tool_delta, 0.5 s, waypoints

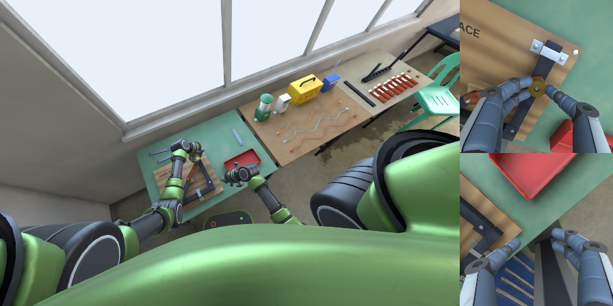R 15 877 234, 0 100 0, 99 0 -15, 49, tips 0 -34 145, 12 33 147, -12 33 147. L -214 927 416, -3 100 -5, 68 5 74, 19, tips 0 21 144, 12 -14 146, -12 -16 146. Base. Camera 1827, 0 90 44, 100 0 0

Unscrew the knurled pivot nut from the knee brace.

R500500500500500500501t500500500i500500501m500500501 L499501499499499448485t500476490i500517493m500521491 B500500500
